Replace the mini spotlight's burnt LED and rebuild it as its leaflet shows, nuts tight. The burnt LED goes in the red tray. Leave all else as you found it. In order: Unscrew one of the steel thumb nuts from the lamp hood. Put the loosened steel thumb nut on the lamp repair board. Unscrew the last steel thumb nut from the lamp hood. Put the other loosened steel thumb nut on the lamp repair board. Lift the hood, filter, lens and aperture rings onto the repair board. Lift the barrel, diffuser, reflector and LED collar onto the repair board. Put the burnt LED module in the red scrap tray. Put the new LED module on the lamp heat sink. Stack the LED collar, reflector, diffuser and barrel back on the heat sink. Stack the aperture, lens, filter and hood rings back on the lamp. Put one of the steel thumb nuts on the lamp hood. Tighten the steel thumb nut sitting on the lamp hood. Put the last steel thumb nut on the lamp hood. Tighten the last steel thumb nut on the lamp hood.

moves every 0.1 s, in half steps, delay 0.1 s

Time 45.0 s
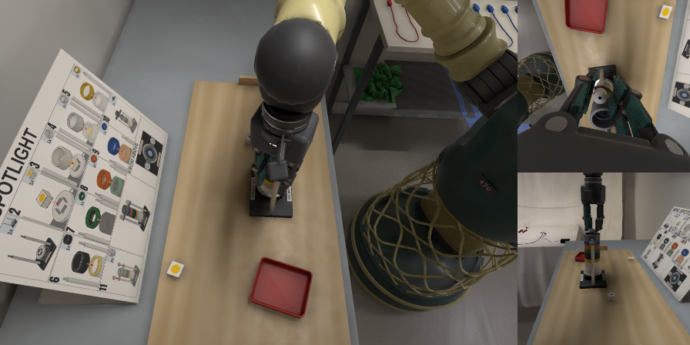C559 R512609316500600500414500552030e552552429

R494498508500566500500e516478500
R498500503500520500500
R504500495500462500487
R512500489500414500500e479528501
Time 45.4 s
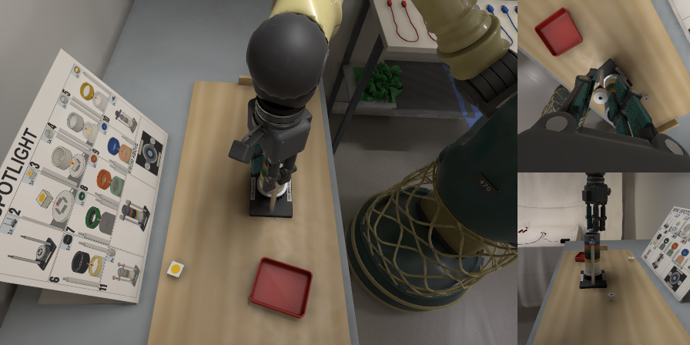C559 R510609318500600500449500586030e556548429

R514500488502394501500e475536503
R517500491500390500500e476536504
R518500494499390502500e478534508
R520500498499390502492e481534511
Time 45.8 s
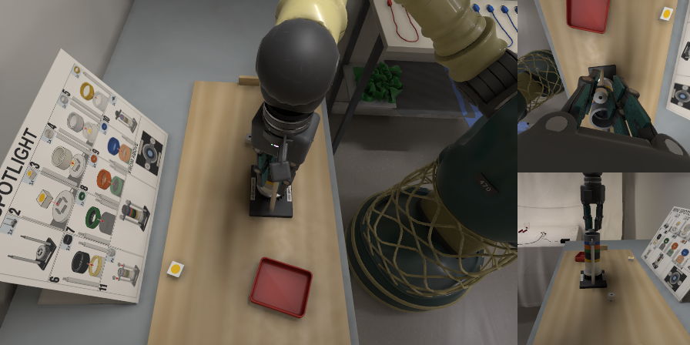C559 R513609316500600501405500530024e551554429

R519500502500392500500e482534513
R518500507500392500500e483534515
R515500510500392500500e485534516
R514500511500398500507e485534516
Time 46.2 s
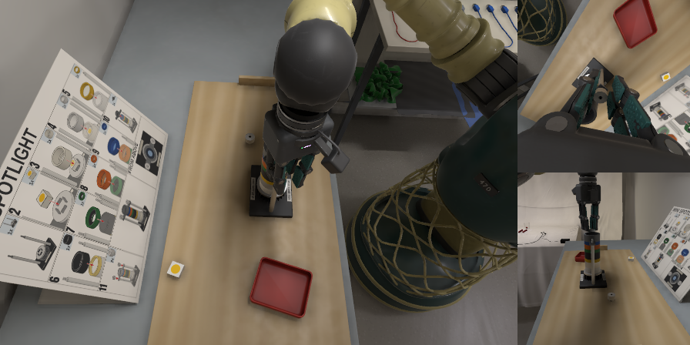C559 R517609316499600500414499449024e547561432

R508500509500432497500
R503500502500476497510
R498500496500532500506
R493500489502578501500e511474486
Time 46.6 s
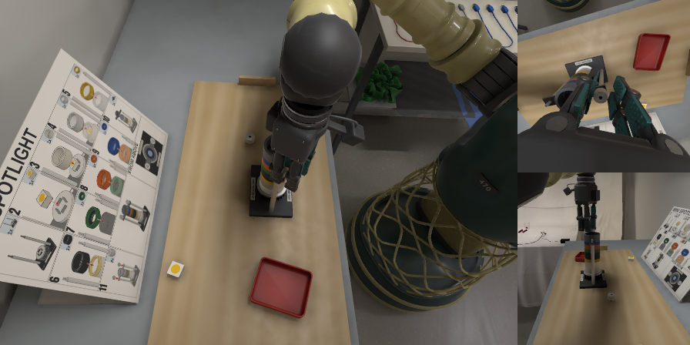C559 R518609318500600500449500414034e545566434

R489500488501602498500e512470482
R484500488501608498500e514470483
R482498493500610500500e516468487
R484498497500610500500e519468489
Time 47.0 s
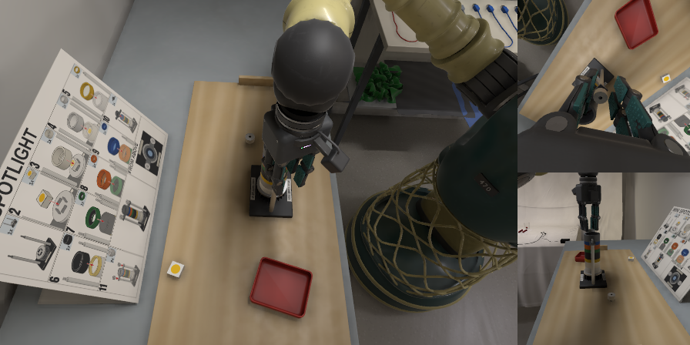C559 R516609316500600501406500467030e547560431

R483498502500608500500e521466493
R482500506500608500500e521468496
R484500510500608500500e522466498
R487498510500608500497e525466497
